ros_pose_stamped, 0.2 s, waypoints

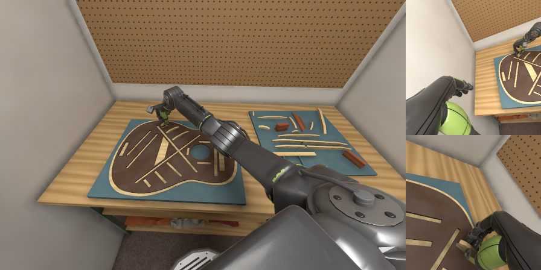R 714 -150 915, 1 0 -100, 97 25 1, 4, tips 15 36 124, 23 56 125, 6 55 125, -10 42 57, -22 41 52. L 390 284 1287, -5 -16 -99, -99 17 2, 96, tips 15 12 123, 21 -106 124, 4 -106 125, -13 -107 122, -28 -104 102. Base. Head -29 46. Camera 93 -38 1433, 61 -34 -72, -48 -88 0
right_pose: {position: {x: 0.7142, y: -0.1501, z: 0.9153}, orientation: {x: 0.612, y: 0.791, z: 0.003, w: 0.003}}
right_gripper: {position: 0.0043}
right_thumb: {thumb_x: 0.0153, thumb_y: 0.0359, thumb_z: 0.1242}
right_index: {index_x: 0.0232, index_y: 0.0559, index_z: 0.1252}
right_middle: {middle_x: 0.0062, middle_y: 0.0546, middle_z: 0.1253}
right_ring: {ring_x: -0.0105, ring_y: 0.0420, ring_z: 0.0574}
right_little: {little_x: -0.0217, little_y: 0.0409, little_z: 0.0525}
left_pose: {position: {x: 0.3897, y: 0.2839, z: 1.2869}, orientation: {x: 0.644, y: -0.761, z: 0.047, w: 0.069}}
left_gripper: {position: 0.0960}
left_thumb: {thumb_x: 0.0151, thumb_y: 0.0120, thumb_z: 0.1231}
left_index: {index_x: 0.0211, index_y: -0.1057, index_z: 0.1242}
left_middle: {middle_x: 0.0040, middle_y: -0.1062, middle_z: 0.1253}
left_ring: {ring_x: -0.0125, ring_y: -0.1069, ring_z: 0.1216}
left_little: {little_x: -0.0281, little_y: -0.1044, little_z: 0.1022}
base: {forward: 0.0000, left: 0.0000, turn_left: 0.000}
head: {pan: -0.500, tilt: 0.798}

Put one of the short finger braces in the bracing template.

right_pose: {position: {x: 0.7133, y: -0.1509, z: 0.9154}, orientation: {x: 0.612, y: 0.791, z: 0.003, w: 0.003}}
right_gripper: {position: 0.0000}
right_thumb: {thumb_x: 0.0158, thumb_y: 0.0426, thumb_z: 0.1221}
right_index: {index_x: 0.0227, index_y: 0.0535, index_z: 0.1244}
right_middle: {middle_x: 0.0056, middle_y: 0.0514, middle_z: 0.1242}
right_ring: {ring_x: -0.0107, ring_y: 0.0422, ring_z: 0.0571}
right_little: {little_x: -0.0213, little_y: 0.0409, little_z: 0.0525}
left_pose: {position: {x: 0.3898, y: 0.2840, z: 1.2868}, orientation: {x: 0.644, y: -0.761, z: 0.046, w: 0.070}}
head: {pan: -0.498, tilt: 0.797}
